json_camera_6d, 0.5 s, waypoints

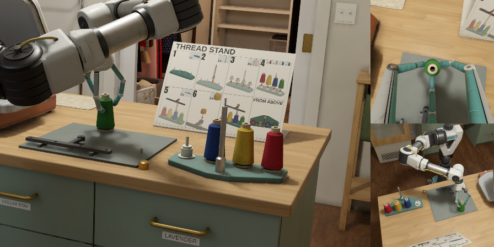R -245 -57 1867, 2 78 62, 76 39 -51, 40, tips 0 -26 199, 23 14 199, -22 13 198. Base. Camera 1414, 6 -97 -25
{"arm": {"position": [-0.245, -0.057, 1.867], "rotation": [0.646, -0.487, 0.588, 0.763, 0.391, -0.514], "gripper": 0.040, "thumb": [0.000, -0.026, 0.199], "index": [0.023, 0.014, 0.199], "middle": [-0.022, 0.013, 0.198]}, "base": [0.000, 0.000, 0.000]}

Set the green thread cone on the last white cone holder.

{"arm": {"position": [-0.165, -0.076, 1.786], "rotation": [0.805, -0.406, 0.434, 0.585, 0.417, -0.695], "gripper": 0.025, "thumb": [0.000, -0.016, 0.197], "index": [0.010, 0.004, 0.195], "middle": [-0.012, 0.008, 0.196]}, "base": [0.000, 0.000, 0.000]}
